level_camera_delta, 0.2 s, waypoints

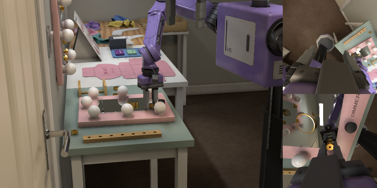R 26 610 1745, 0 100 0, 93 0 38, 24. L 122 208 1298, 0 100 0, -73 0 68, 94. Base. Camera 662, -1 31 95, 100 2 0

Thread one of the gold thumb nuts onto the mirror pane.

R500501501500434500511 L500500500 B500500500
